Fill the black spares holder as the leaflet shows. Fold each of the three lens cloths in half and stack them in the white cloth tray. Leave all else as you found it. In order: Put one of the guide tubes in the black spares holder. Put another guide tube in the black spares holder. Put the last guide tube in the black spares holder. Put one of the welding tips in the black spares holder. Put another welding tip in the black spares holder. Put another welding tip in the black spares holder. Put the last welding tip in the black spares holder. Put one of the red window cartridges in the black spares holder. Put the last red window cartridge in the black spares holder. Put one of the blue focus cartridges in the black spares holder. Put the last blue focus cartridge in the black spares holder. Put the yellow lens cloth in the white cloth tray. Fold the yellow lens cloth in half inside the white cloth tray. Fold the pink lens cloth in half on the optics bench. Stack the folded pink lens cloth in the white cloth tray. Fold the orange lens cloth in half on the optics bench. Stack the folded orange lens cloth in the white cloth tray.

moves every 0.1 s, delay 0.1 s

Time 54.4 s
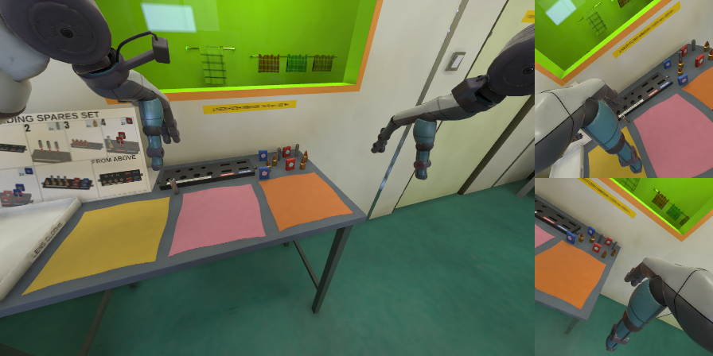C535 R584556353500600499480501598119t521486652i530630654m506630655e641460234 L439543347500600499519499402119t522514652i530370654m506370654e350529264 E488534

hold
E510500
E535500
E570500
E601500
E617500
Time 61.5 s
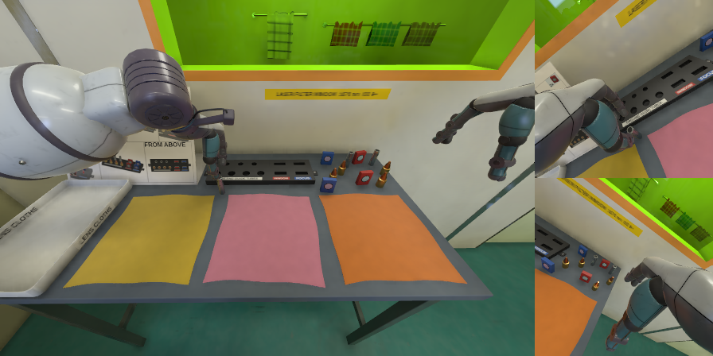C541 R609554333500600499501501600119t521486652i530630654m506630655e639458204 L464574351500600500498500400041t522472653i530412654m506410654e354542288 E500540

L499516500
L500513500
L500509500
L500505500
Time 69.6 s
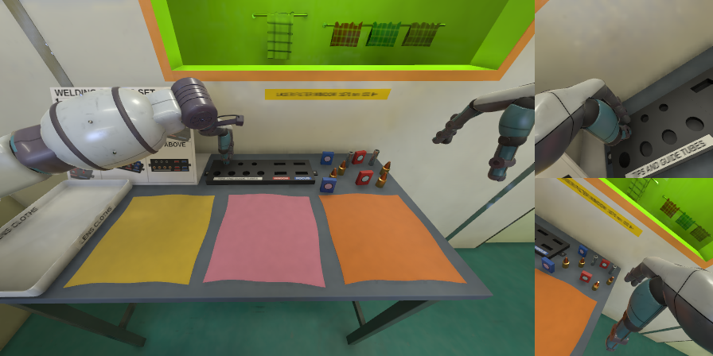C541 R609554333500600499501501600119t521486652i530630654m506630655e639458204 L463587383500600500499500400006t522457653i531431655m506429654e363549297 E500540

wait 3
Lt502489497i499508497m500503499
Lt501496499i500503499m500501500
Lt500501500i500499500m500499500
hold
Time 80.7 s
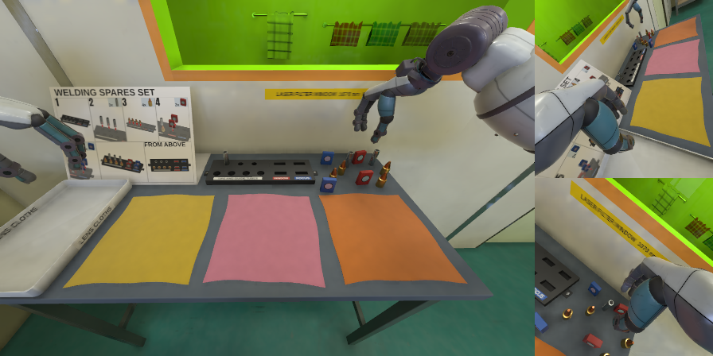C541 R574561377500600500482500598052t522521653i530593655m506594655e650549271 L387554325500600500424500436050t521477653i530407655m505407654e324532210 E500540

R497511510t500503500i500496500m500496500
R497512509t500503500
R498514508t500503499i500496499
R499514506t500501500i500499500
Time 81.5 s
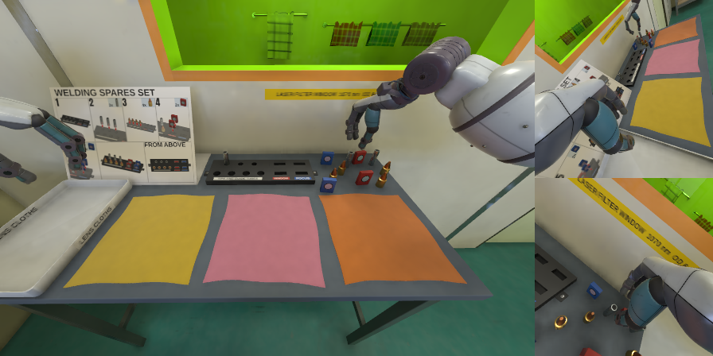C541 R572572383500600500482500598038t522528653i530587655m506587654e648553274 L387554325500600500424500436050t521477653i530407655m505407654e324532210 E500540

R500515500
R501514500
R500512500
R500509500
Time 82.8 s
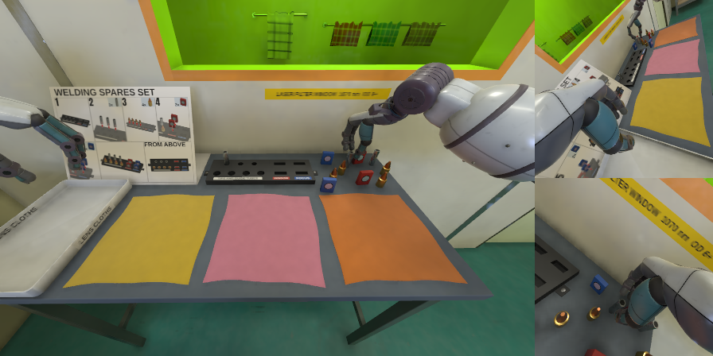C541 R572582383500600500482500598031t522532653i530584654m506584655e648557272 L387554325500600500424500436050t521477653i530407655m505407654e324532210 E500540

R497514499t500507498i500496499m500498499
R498514500t500500499i500501500m500499500
R499511500t500503499i500498500m500498500
R500508500500501499500t500504500i500497500m500498500
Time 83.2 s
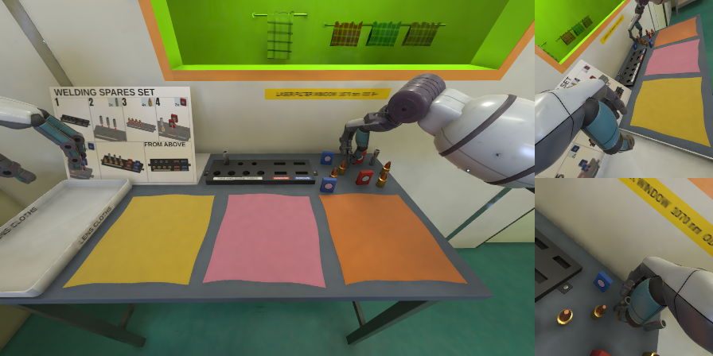C541 R571588383500600500482500598025t522536652i530582654m506582654e648559271 L387554325500600500424500436050t521477653i530407655m505407654e324532210 E500540

Rt500506499i500496499m500498499
Rt500496501i500501500m500502500
Ri500503501
Rm500502501
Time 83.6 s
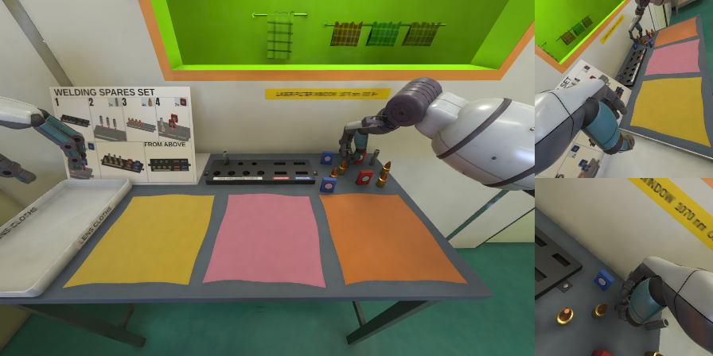C541 R571589383501600500483500598025t522536653i530581654m506582654e648559271 L387554325500600500424500436050t521477653i530407655m505407654e324532210 E500540

hold
Rt500503500i500497500m500497500
Rt500505500i500494500m500495500
Rt500505500m500495500
Rt500504500i500494500m500495500
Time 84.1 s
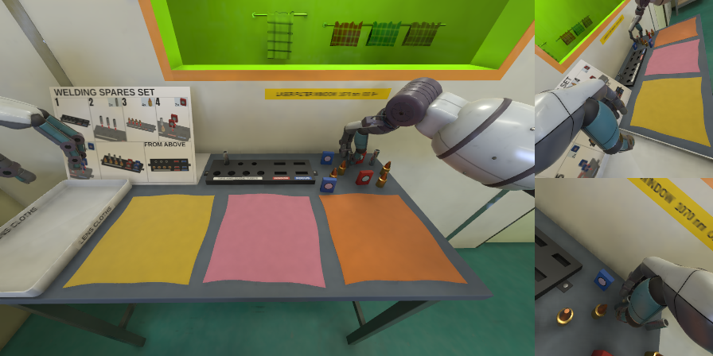C541 R571589383501600500483500598023t522536653i530580655m506580654e648559271 L387554325500600500424500436050t521477653i530407655m505407654e324532210 E500540

Rt500504500i500494500m500495500
Rt500504500i500494500m500495500
Rt499504500i500494500m500495500
Rt499499500i500499500m500495500
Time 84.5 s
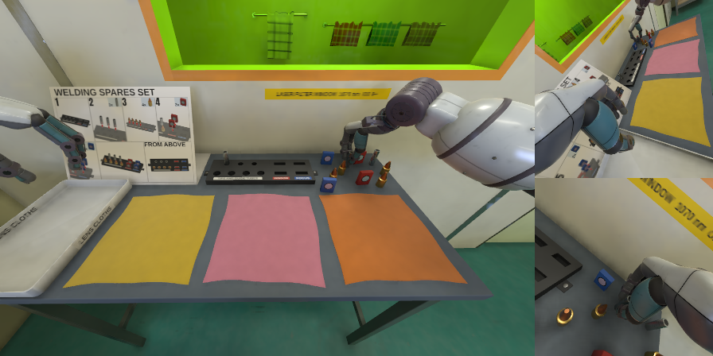C541 R571589383501600500483500598011t522541653i530573655m506574655e648559271 L387554325500600500424500436050t521477653i530407655m505407654e324532210 E500540

Rt500503499i500497499m500499499
Rt501509497i500495497m500499498
Rt501512497i500494498
Rt501510497m500497499
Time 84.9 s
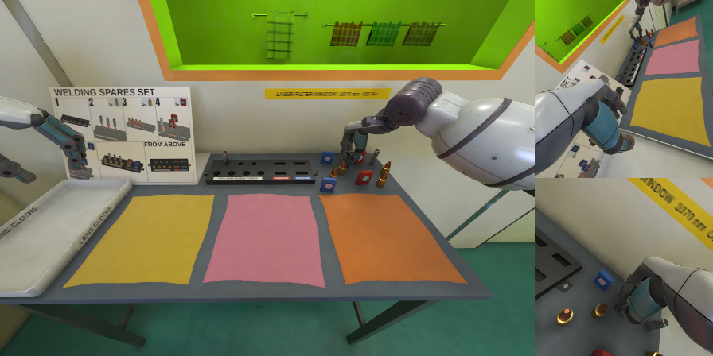C541 R571589383501600500483500598009t521542653i530570654m506572654e648559271 L387554325500600500424500436050t521477653i530407655m505407654e324532210 E500540

R500500500m500496499
Ri500494498
hold
hold
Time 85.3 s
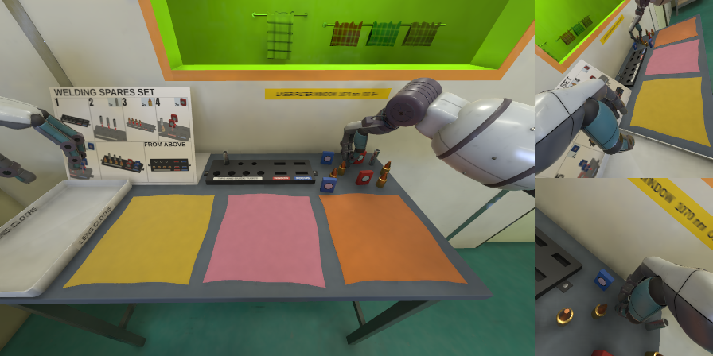C541 R571589383501600500483500598007t522544653i530569654m506573655e648560271 L387554325500600500424500436050t521477653i530407655m505407654e324532210 E500540

R500496500t501509498
R500491500m501495498
R500484500
R500478500t501510497i499494498e500490503
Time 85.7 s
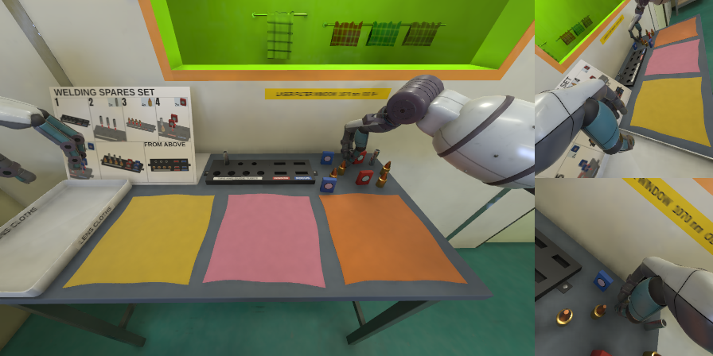C541 R571587383501600500483500598007t522544653i530569654m506573655e648559272 L387554325500600500424500436050t521477653i530407655m505407654e324532210 E500540

R500470500e499487505
R498465500t501512496i499493497m500494497e498486507
R486465499
R472469499
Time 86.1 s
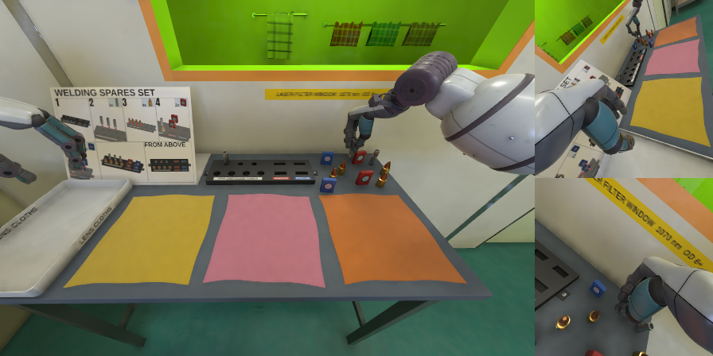C541 R570575383501600500483500599006t522544653i530569654m506573654e648555274 L387554325500600500424500436050t521477653i530407655m505407654e324532211 E500540

R457481500
R448492500500499500500
R444500500e474501530
R444500499e472500530
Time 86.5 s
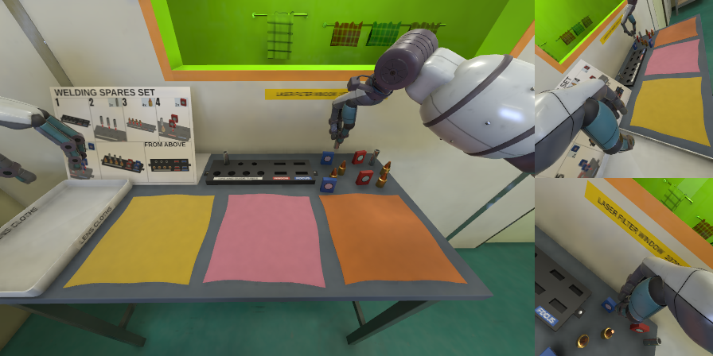C541 R553569383500600500482500598006t522544653i530569654m506572654e640553284 L387554325500600499424500436050t521477653i530407655m505407654e324532211 E500540

R445499499e470500530
R444500499e467502530
R444500500e465501530
R443500499500500501500e463500529
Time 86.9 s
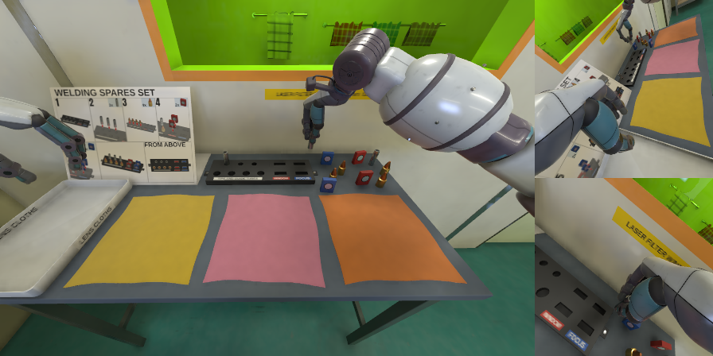C541 R531569383500600500482500598006t522544653i530569654m506572654e628554296 L387554325500600499424500436050t521477653i530407655m505407654e324533211 E500540

R444500499e463500527
R444500499e461499526
R445500499e459498525
R444500499e458498524
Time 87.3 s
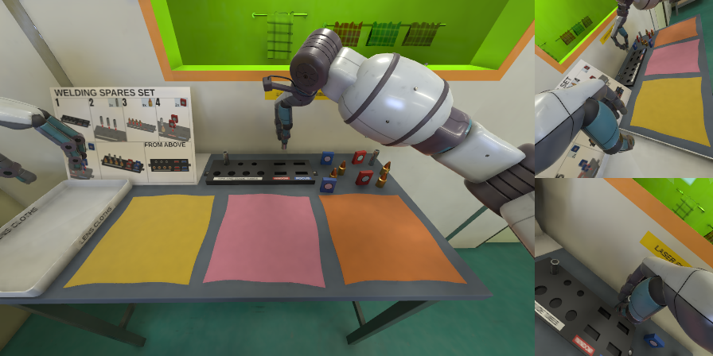C541 R508569383500600500482500598006t522544653i530569654m506572654e613554308 L387554325500600499424500436050t521477653i530407655m505407654e324532211 E500540

R444500500e455497523
R444501499e455498521
R446501499e456496518
R451506499
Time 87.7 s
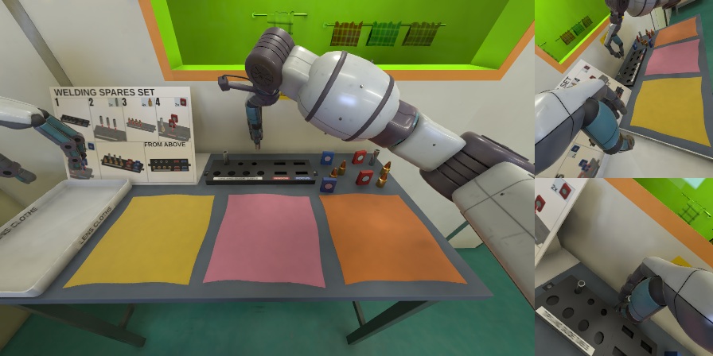C541 R486569382500600500482500598006t522544653i530569654m506572654e595552317 L387554325500600499424500436050t521477653i530407655m505407654e324532210 E500540

R464515500
R478526500
R491529500
R498525500
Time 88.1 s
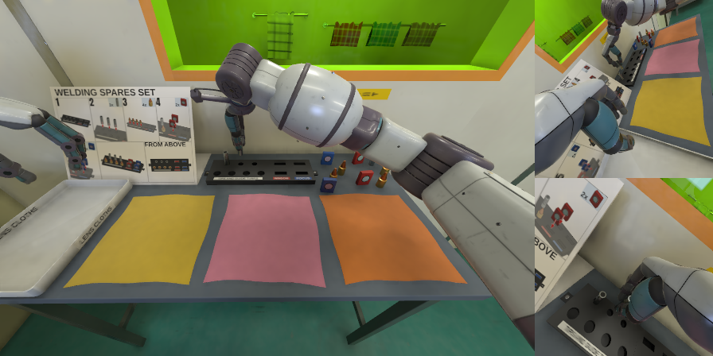C541 R473576383500600500482500598006t522544653i530569654m506572654e583554321 L387554325500600499424500436050t521477653i530407655m505407654e324532210 E500540

R501519499
R500512499
R499506500
Re502498500
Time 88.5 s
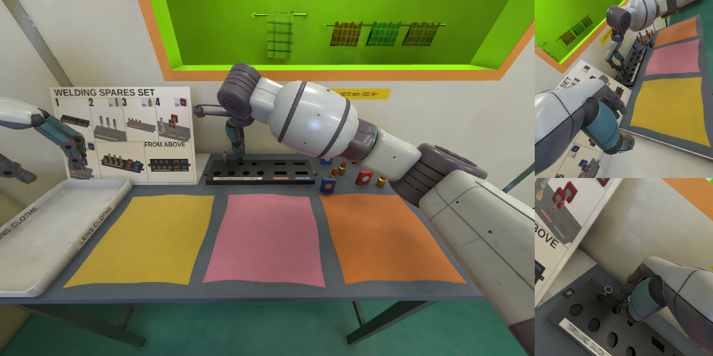C541 R472583382500600500482500598006t522544653i530569654m506572654e583560320 L387554325500600500424500436050t521477653i530407655m505407654e324532210 E500540

hold
hold
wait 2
R501500499
R501501497
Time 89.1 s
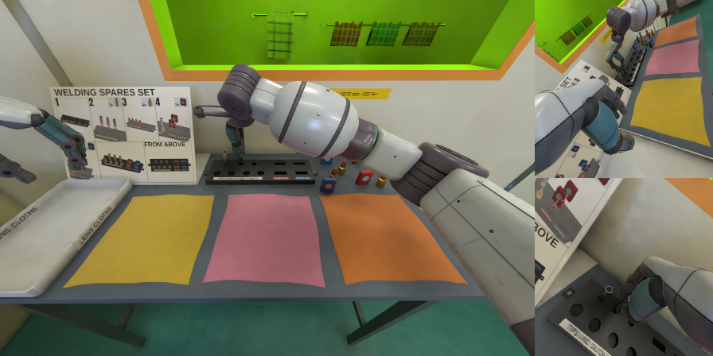C541 R472583382500600500482500598006t522544653i530569654m506572654e584559320 L387554325500600500424500436050t521477653i530407655m505407654e324532210 E500540

R501503496
R500504498
R500505500
R500505500
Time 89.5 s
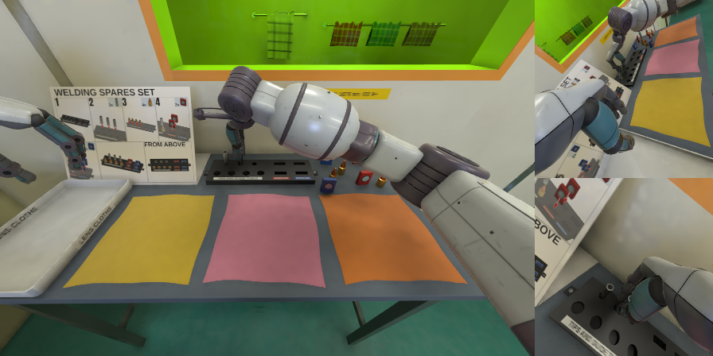C541 R472584381500600500482500598006t522544653i530569654m506572654e584560320 L387554325500600500424500436050t521477653i530407655m505407654e324532210 E500540

R500505500
R500504500
R500504500
R500505500
